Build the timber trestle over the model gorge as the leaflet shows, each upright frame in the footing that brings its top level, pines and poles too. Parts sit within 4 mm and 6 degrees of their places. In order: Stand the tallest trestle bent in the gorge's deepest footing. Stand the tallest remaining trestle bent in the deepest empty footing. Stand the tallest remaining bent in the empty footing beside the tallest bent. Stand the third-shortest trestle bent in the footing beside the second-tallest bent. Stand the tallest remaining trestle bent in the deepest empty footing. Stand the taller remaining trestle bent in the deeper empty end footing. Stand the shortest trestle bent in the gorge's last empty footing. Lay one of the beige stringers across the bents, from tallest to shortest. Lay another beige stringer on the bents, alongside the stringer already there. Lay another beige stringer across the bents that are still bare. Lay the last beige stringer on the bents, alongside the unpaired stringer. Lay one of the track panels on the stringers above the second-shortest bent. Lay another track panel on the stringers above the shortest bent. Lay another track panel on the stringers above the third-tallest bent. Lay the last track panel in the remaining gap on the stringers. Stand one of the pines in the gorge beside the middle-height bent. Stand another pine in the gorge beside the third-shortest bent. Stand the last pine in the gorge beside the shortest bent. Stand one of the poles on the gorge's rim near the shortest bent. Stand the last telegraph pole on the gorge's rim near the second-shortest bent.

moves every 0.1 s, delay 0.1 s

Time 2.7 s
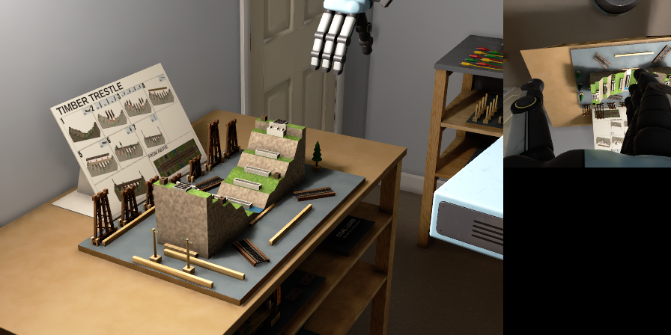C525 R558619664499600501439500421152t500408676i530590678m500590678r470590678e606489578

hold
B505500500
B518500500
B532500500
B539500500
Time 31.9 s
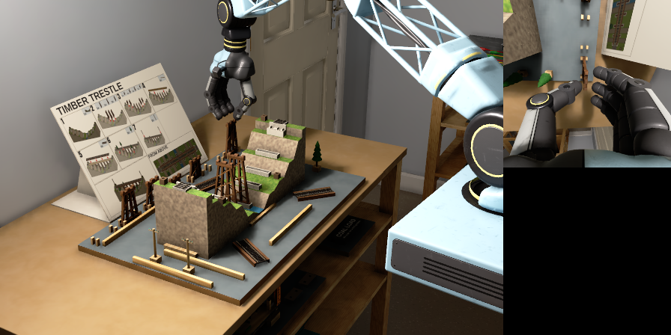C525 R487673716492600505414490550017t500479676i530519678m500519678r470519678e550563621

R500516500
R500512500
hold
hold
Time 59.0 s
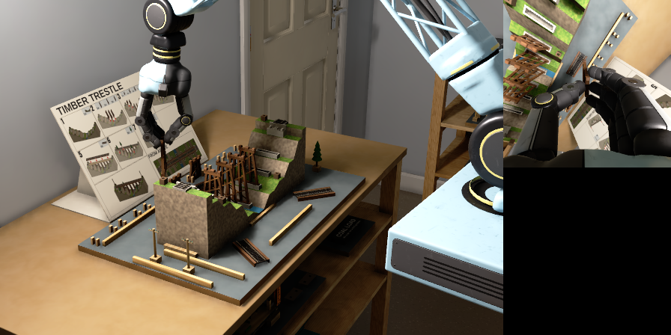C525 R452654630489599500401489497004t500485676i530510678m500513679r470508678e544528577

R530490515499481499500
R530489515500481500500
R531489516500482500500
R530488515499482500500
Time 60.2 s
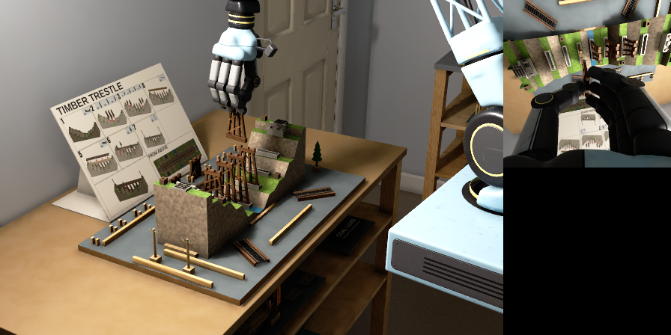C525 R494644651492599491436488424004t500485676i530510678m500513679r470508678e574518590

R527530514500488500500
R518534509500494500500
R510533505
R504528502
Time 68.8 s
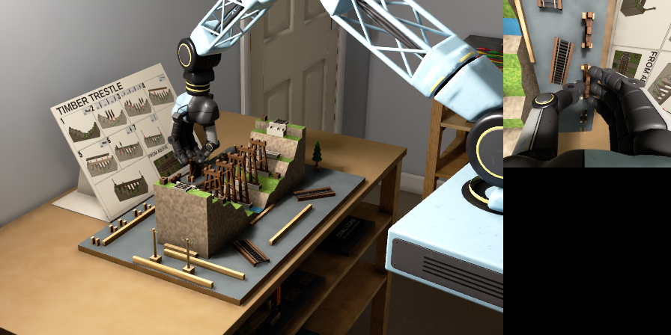C525 R464688677491600505414490550005t500486676i530511678m500514678r470510678e533556600

R505473498500512500500
R509474497500516500500
R513477498500518500500
R516481497500519500500
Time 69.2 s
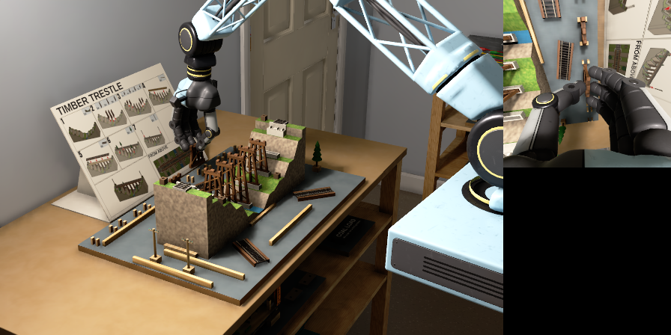C525 R466678676492599506423490563004t500487676i530510678m500514679r470509678e534549595

R517484496500519500500
R519487496500518499500
R519489496500518499500e500489484
R519491495500519500500e500489484
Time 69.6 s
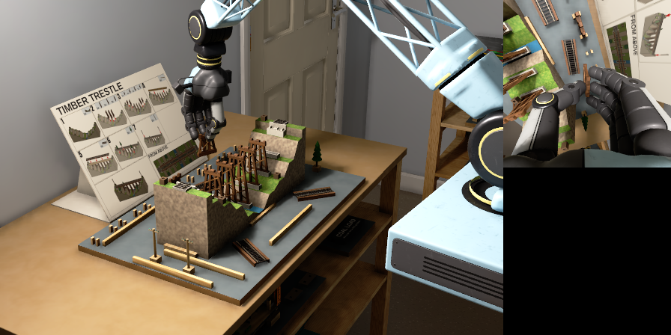C525 R474671675494599508444490582004t500487676i530510678m500514679r470509678e536542589

R520491495500519500500e501489485
R520492495500518500500
R520494496500518499500
R520495495500519499500
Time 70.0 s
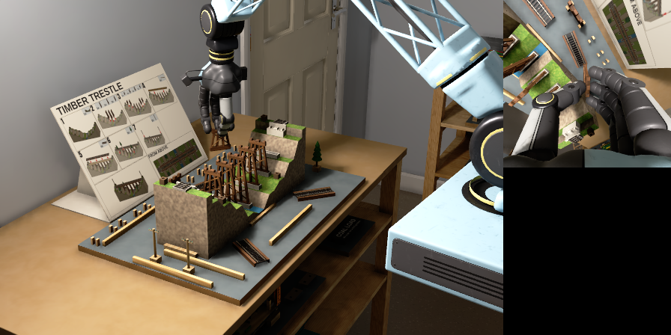C525 R482667673495599510469489595004t500487676i530510678m500514679r470509678e537537583

R520494495500519500500
R520493495500518500500
R521493496500518499500
R520494495500519499500
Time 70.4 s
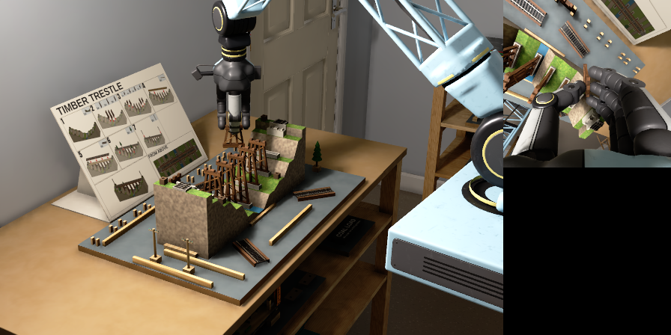C525 R491664671498599511497489599004t500487676i530510678m500514679r470509678e538533578

R520493495500519499500
R522493495500518499500
R523494495500518500500
R525496494500518500500
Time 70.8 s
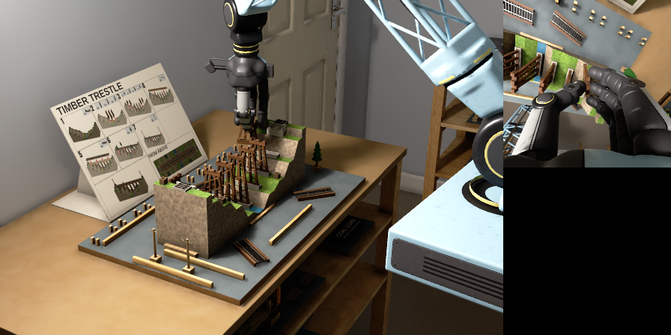C525 R500662669501599510525490596004t500487676i530510678m500514679r470509678e539531573

R525499494500518499500
R518507496500514499500
R510513498500509499500
R504510499500505499500
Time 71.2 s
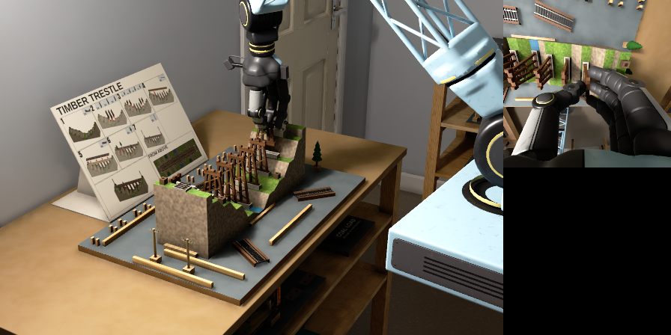C525 R510662666504599510548490587004t500487676i530510678m500514679r470509678e539529570

hold
R500500499
hold
hold
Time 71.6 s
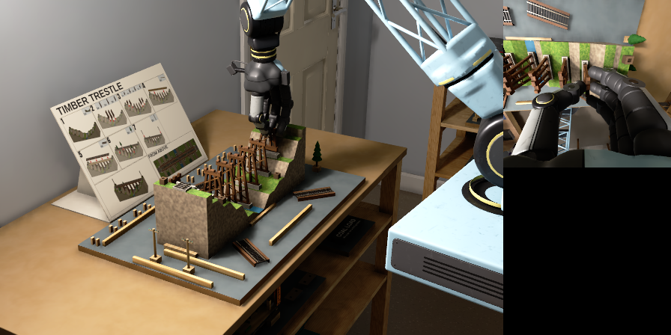C525 R511664666505599510552489585004t500487676i530510678m500514679r470509678e538530570

R499501500501500499500
R499503500502500498500
R499504500
R500504500
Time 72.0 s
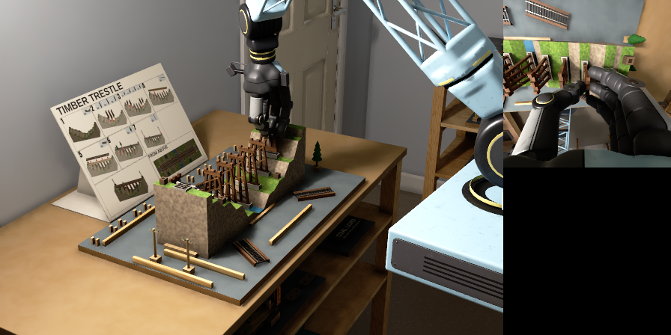C525 R511665666506599511552487584004t500487676i530510678m500514679r470509678e537530569

R501504501
R501505500
R500506500
R500506500
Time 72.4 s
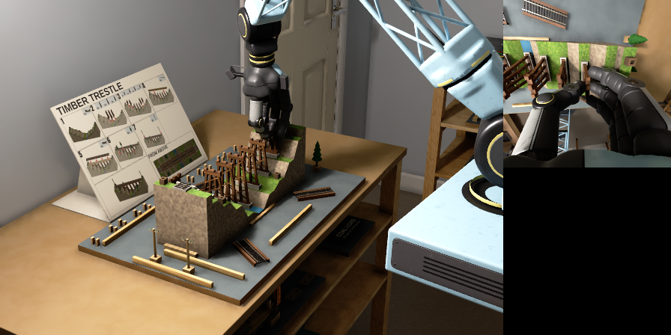C525 R511667666507599511552487584004t500487676i530510678m500514679r470509678e536531569

hold
hold
hold
hold
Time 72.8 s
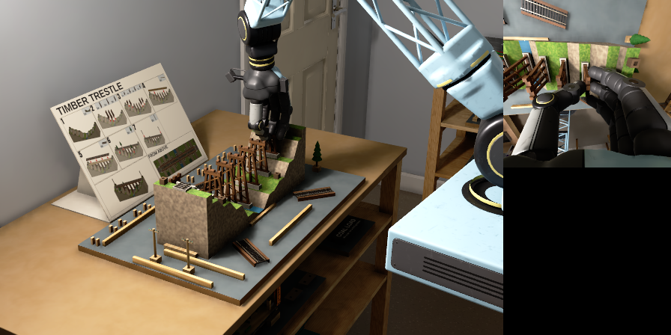C525 R511669666507599511552487584004t500487676i530510678m500514679r470509678e535532570

Rt500502499i500499500m500497499r500500501
Rt500499500i500499500m500499500r500500501
Ri500501500m500501500r500501500
Rt500499500
Rt500499500i500502500m500502500r500502499
Rt500499500i500502500
Rt500494500i500506500m500505500r500505500
R500500500t500493499i500507500m500505499r500508500
Rm500503499
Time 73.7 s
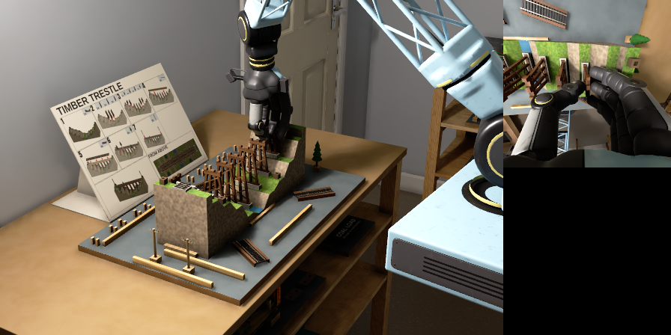C525 R511669666507599511552487584010t500484676i530513678m500517679r470512677e535532570

Rt500497500
Rt500499500r500502501
Rm500499500
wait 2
R500496500500499500500
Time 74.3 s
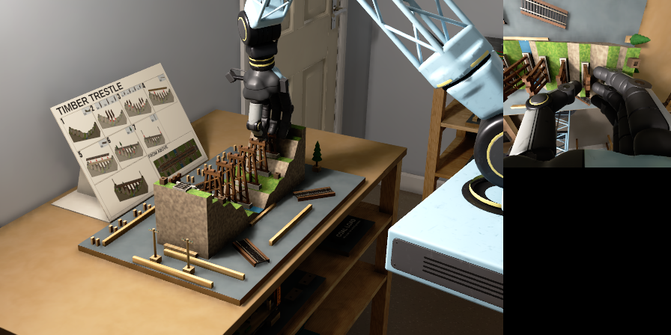C525 R511669666507599511552487584017t500479676i530519678m500519679r470519678e535532570

R500489500
R497481499500496500500
R492477498500490500500
R484482498500485500500
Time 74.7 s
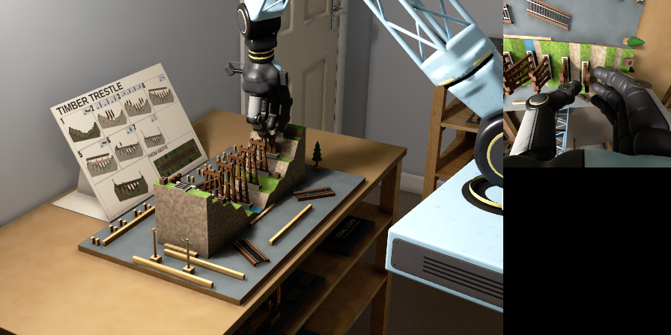C525 R510663666506599512548487587017t500479676i530519678m500519678r470519678e537530568

R476493497499482500500
R472503496499481500500
R472508496499482500500
R475509496499482500500
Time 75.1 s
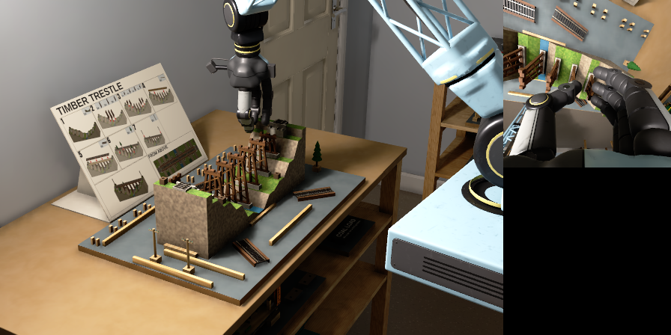C525 R499661664503599512523487596017t500479676i530519678m500519678r470519678e539528568

R476510496500481501500
R477510496500481501500e497506506
R477510497499481501500e496507507
R477511497499482501500
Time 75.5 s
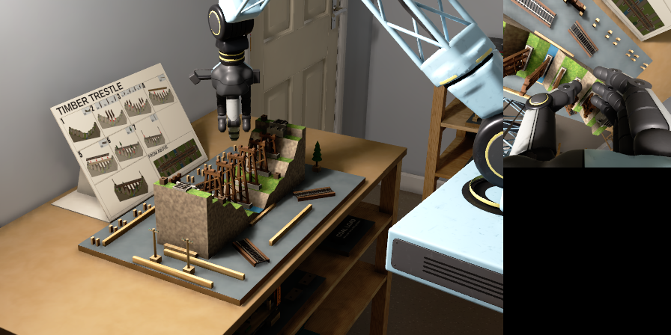C525 R489665663500599512495488599017t500479676i530519678m500519678r470519678e537531571

R478511497499482501500
R478509496500481500500
R478509497500481500500
R477510497499481501500
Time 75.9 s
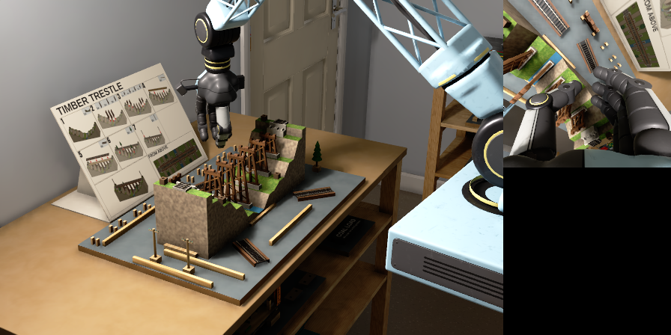C525 R479669661497599511467489594017t500479676i530519678m500519678r470519678e535535575

R477511497499482501500
R477510497500482500500
R476511496500481500500
R475512496499481500500
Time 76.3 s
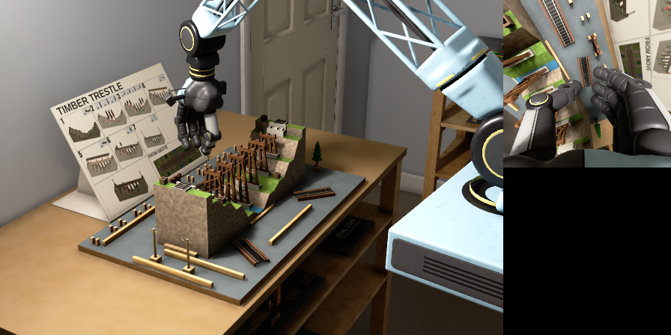C525 R469674660494599509442490581017t500479676i530519678m500519678r470519678e533539580

R475512497499482500500
R474514496499482500500
R474517496500482501500
R480519498500485501500
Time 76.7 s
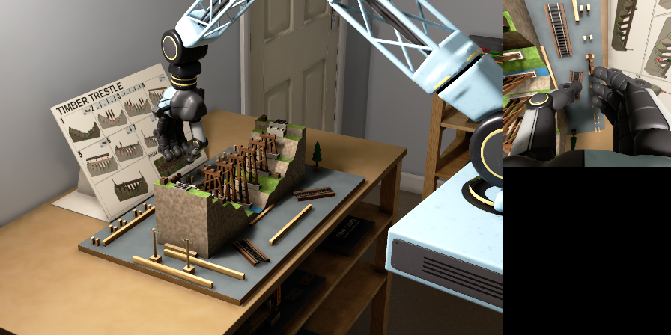C525 R457680658493600506422491562017t500479676i530519678m500519678r470519678e530546585

R489520498500490500500
R495515499500494500500
hold
hold
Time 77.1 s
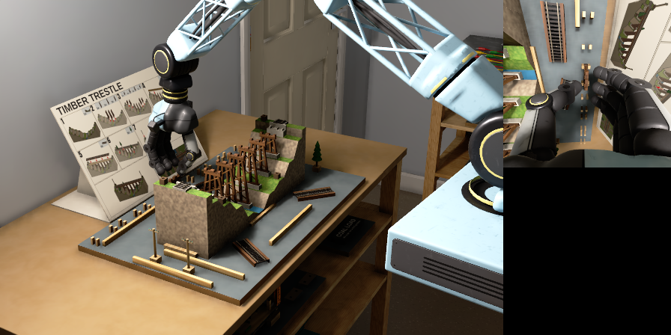C525 R453687657493600505414491550017t500479676i530519678m500519678r470519678e527553589

R500499500500500501500
hold
hold
R500508499
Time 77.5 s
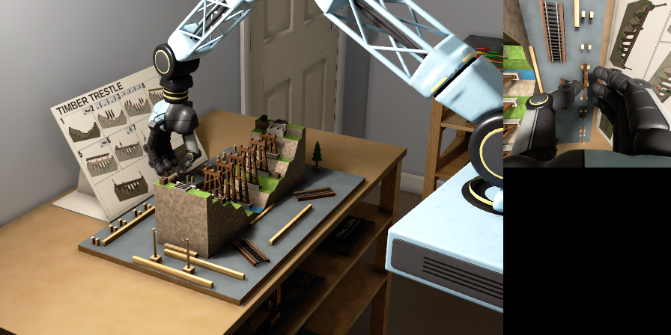C525 R453687657492600505414491550017t500479676i530519678m500519678r470519678e527553589

R500515499
R500516500
R501511500
R501505500
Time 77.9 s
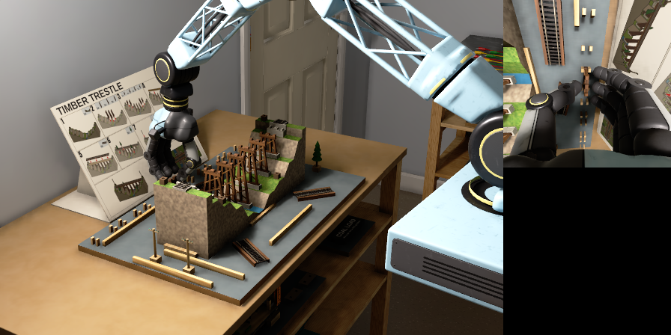C525 R453693657492600505414491550017t500479676i530519678m500519678r470519678e526555590

R500502500
hold
hold
Rt500502500i500498500m500497500r500498500
Rt500505500i500495500m500494500r500494500
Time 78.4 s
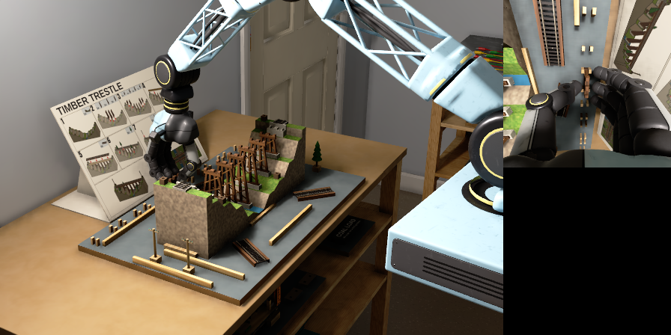C525 R453694657492600505414491550017t500479676i530519678m500519678r470519678e526556590

Rt500505500
Rt500505500i500495500m500494500r500494500
Rt500505500i500495500m500494500r500494500
Rt500505500i500495500m500494500r500494500
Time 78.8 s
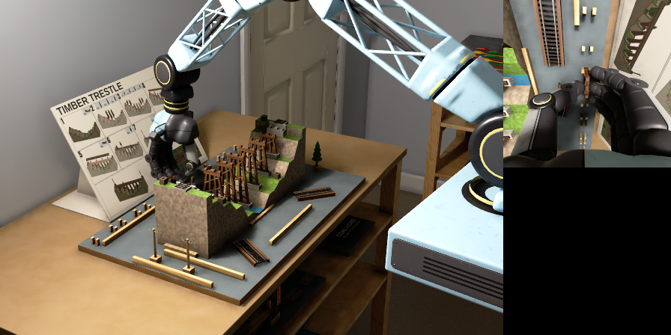C525 R453694657492600505414491550006t500483676i530514678m500513679r470513678e526556590

Rt500500499i500495500m500499499r500495500
Rt500502499i500499499m500496498r500499499
Rt500504498i500500499m500495498r500499499
Rr500500499
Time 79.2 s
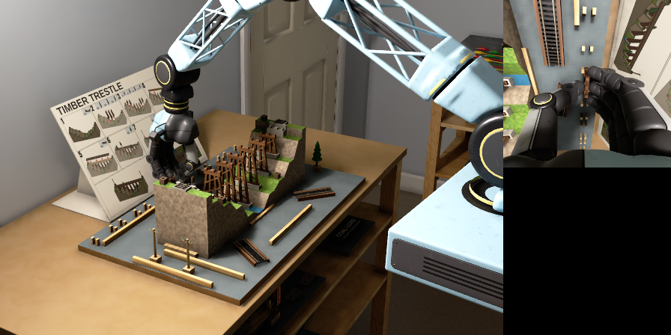C525 R453694657492600505414491550005t500484676i530509678m500512679r470508678e526556590

R500498500
R500492500
R500485500
R501477499
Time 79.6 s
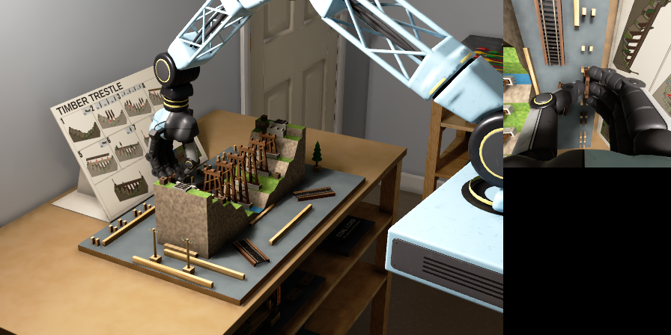C525 R453691657492600505414490550004t500484676i530510677m500512679r470509678e526555590

R502472497
R504469491500495500500
R506469486500488500500
R507473482500484500500
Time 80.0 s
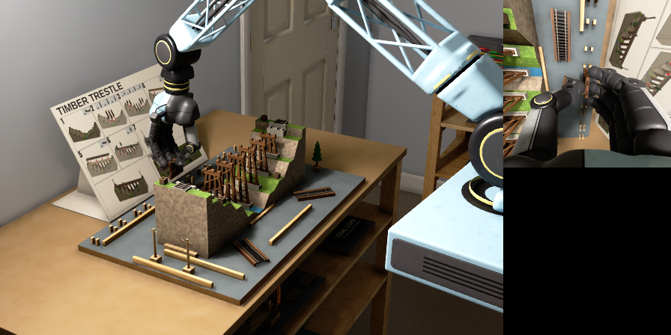C525 R454679654491599505411490545004t500485676i530510677m500512679r470509678e530548587

R508479480500483500500
R508484479500482500500
R508487478499481500500e514483493
R508490479499481500500
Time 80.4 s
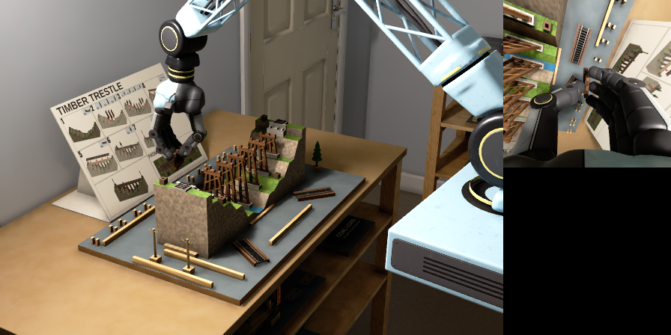C525 R457671646489599503403489520004t500485676i530510677m500512679r470509678e538538584

R507491478500482500500
R509492479500482500500
R508493479499482500500
R508494480499482500500
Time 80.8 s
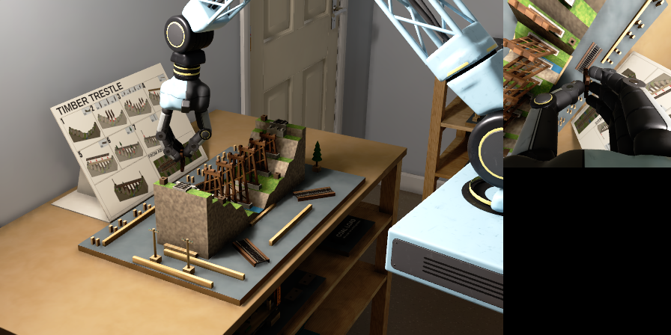C525 R461667636489599500401489493004t500485676i530510677m500512679r470509678e543531582

R507494479499482500500
R508494478500481500500
R508494479500481500500
R508494479499482500500
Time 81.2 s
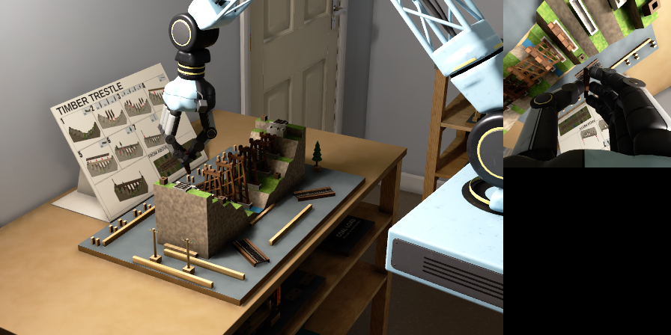C525 R464664627489599497407489465004t500485676i530510677m500512679r470509678e549526581

R508494479499482500500
R509494478499482500500
R509494477499482500500
R509493477500482500500
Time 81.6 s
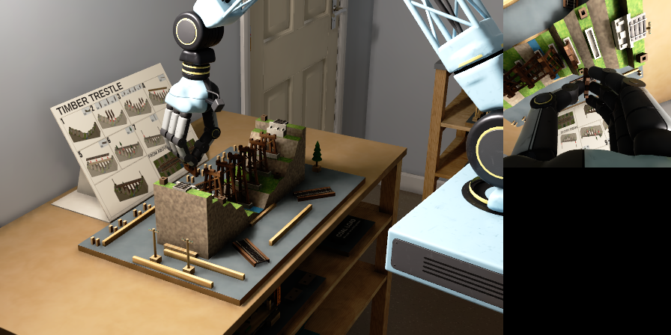C525 R468662617490599494420488441004t500485676i530510677m500512679r470509678e554522580

R509494475500481500500
R509497474499482500500
R509502475499483500500
R507509482499487500500
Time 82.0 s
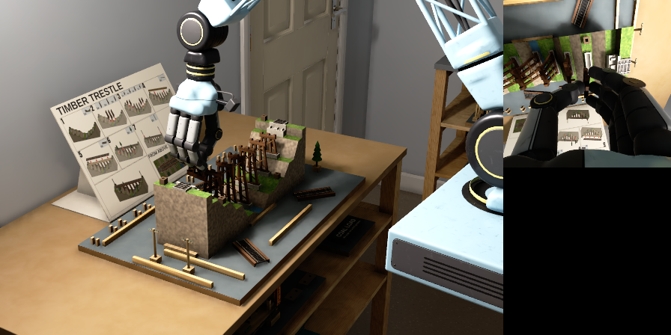C525 R472660606492599491439488422004t500485676i530510677m500512679r470509678e559519578

R504513490500492499500
R501510496500496499500
hold
hold
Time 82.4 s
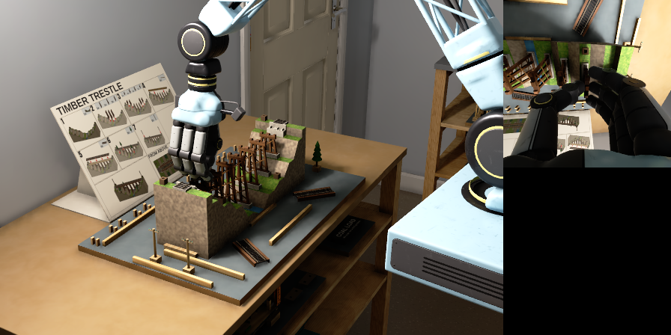C525 R473664602493599491448488415004t500485676i530510677m500512679r470509678e559519578

R500500501
hold
hold
R501502499499498499500
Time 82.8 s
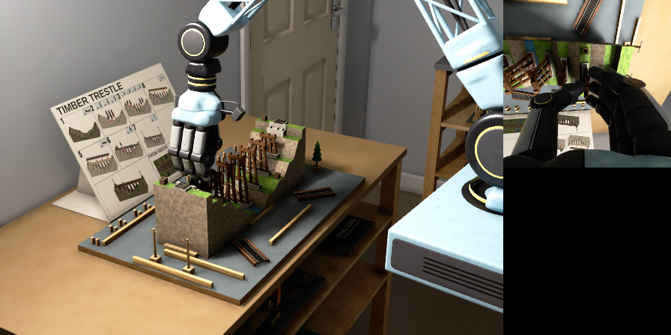C525 R473664603493599490448488415004t500485676i530510677m500512679r470509678e559519579

R501504498498497498500
R500505499499498499500
R500504499
R501504499m500494498r500500501
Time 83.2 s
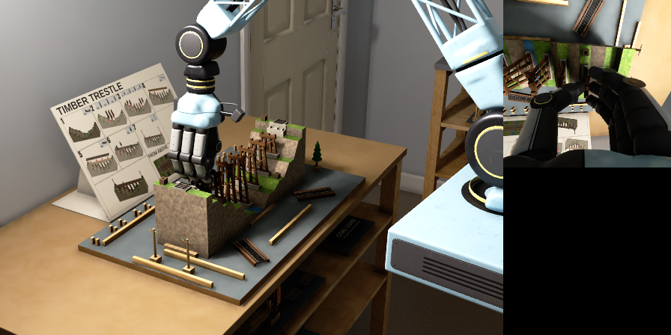C525 R473666602495599489450488414004t500485676i530510677m500512679r470509678e558520580

R501505500
R500506501
R500506500m500495498r500499499
hold
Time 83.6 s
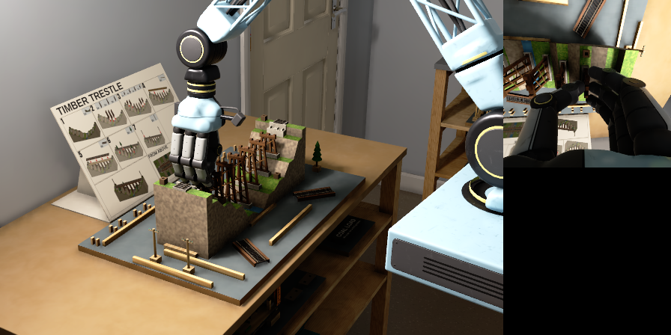C525 R473668602495599489450488414004t500485676i530510677m500512679r470509679e557521581

R500501500
hold
hold
Rt500502499m500497499
Rt500499500m500499500
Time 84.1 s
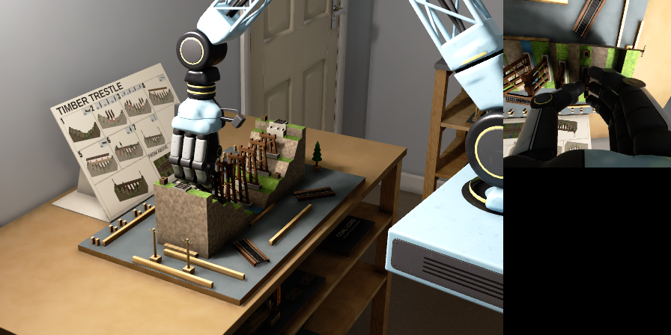C525 R473669602495599489450488414004t500485676i530510677m500512679r470508678e556522581

Ri500501500m500501500r500501500
Rt500499500
Rt500499500i500502500m500501500r500502500
Rt500498500i500502500m500502500r500502500
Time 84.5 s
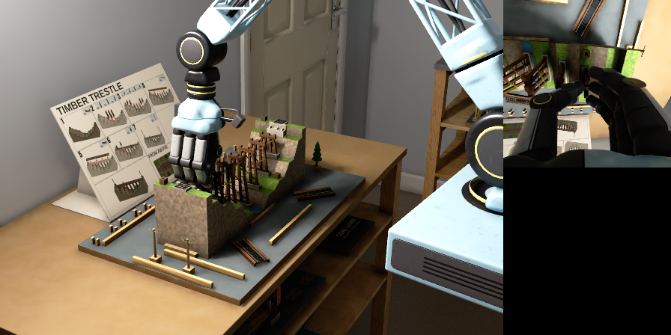C525 R473669602495599489450488414007t500483676i530511677m500513679r470509678e556522581

Rt500495500i500505500m500505500r500506500
Ri500506500m500506499r500508500
Rt500497500i500505501m500504499
Rt500500499
Rt500501500
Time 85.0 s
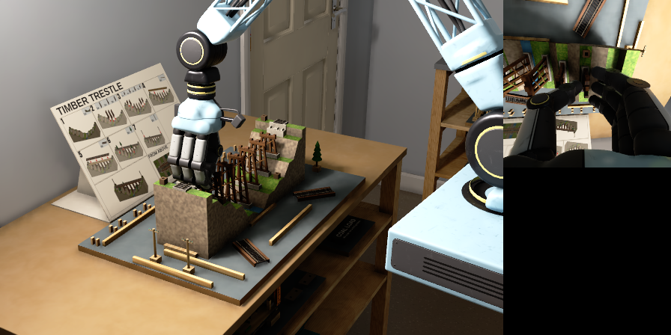C525 R473669602495599489450488414016t500479676i530516677m500518679r470516678e556522581

hold
R500496500
R500488500m500499500
R505482501500504500500
R514480501501510500500
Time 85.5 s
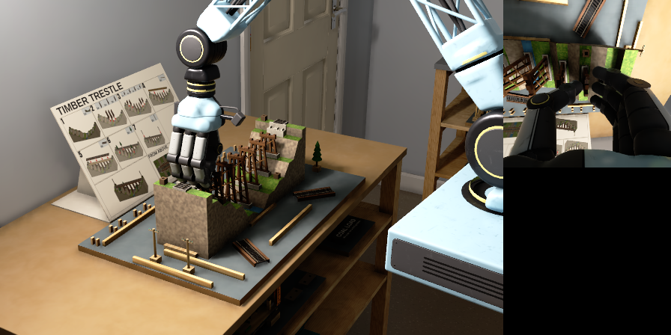C525 R473667602495599489450488414016t500480676i530518678m500519678r470518678e557521580

R523484502501515499500
R529491503501517499500
R530497504501518499500
R530499504501519499500
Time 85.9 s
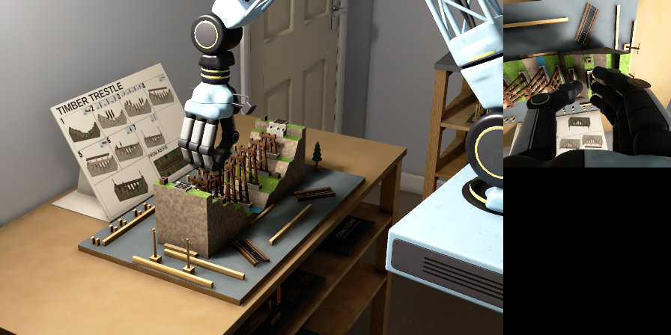C525 R482660603493599491434489425015t500480676i530518678m500518678r470518678e565514574

R529499502501519499500
R528500502501518498500
R527501503501518498500
R526502503501519499500
